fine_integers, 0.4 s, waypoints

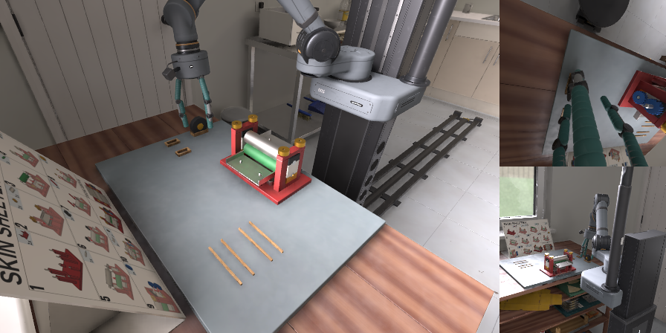R 519 -196 69, 0 17 -98, -87 48 9, 81. Base. Camera 914 474 467, -54 -60 -60, -76 65 3
51861,-19582,6946,-15380,26329,2328,8141,0,0,0

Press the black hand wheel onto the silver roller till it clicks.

51886,-19609,5684,-15391,26316,2183,5339,4,0,0
